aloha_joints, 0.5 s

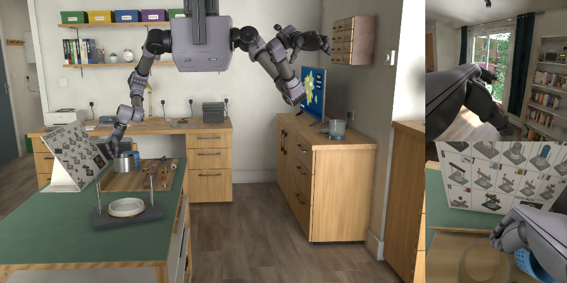R joints -51 32 120 -2 -65 138, 177 -434 119, 35 27 -90, -23 -90 -36, 0, tips 13 40 124, 21 50 125, 5 53 125, -12 42 57, -27 38 53. L joints 19 38 126 2 -74 80, 566 430 598, 79 -15 -59, -46 -78 -42, 96, tips 15 12 123, 26 -105 124, 5 -106 125, -16 -106 122, -40 -102 103. Torso joints 802. Base. Camera 1822 265 607, -96 -12 -24, -12 99 -2
[0.334, 0.656, 2.207, 0.030, -1.296, 1.400, 1.00, 0.015, 0.012, 0.123, 0.026, -0.105, 0.124, 0.005, -0.106, 0.125, -0.016, -0.106, 0.122, -0.040, -0.102, 0.103, -0.894, 0.551, 2.097, -0.033, -1.137, 2.413, 0.00, 0.013, 0.040, 0.124, 0.021, 0.050, 0.125, 0.005, 0.053, 0.125, -0.012, 0.042, 0.057, -0.027, 0.038, 0.053, 0.802, 0.000, 0.000, 0.000]

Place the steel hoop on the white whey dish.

[0.331, 0.657, 2.208, 0.030, -1.295, 1.402, 1.00, 0.015, 0.012, 0.123, 0.026, -0.105, 0.124, 0.005, -0.106, 0.125, -0.016, -0.106, 0.122, -0.040, -0.102, 0.103, -0.544, 0.412, 2.074, -0.005, -1.496, 2.398, 0.00, 0.020, 0.072, 0.107, 0.019, 0.034, 0.117, 0.005, 0.037, 0.115, -0.012, 0.043, 0.056, -0.027, 0.039, 0.052, 0.803, 0.000, 0.000, 0.000]
